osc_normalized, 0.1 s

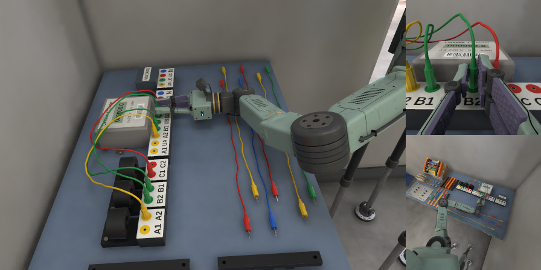R 770 -355 70, 92 -38 -3, -38 -92 1, 12. Base. Camera 924 365 617, -27 -69 -68, -91 41 -6

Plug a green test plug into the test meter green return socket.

[0.002, -0.002, 0.004, 0.000, 0.000, 0.000, 1.00, 0.000, 0.000, 0.000]
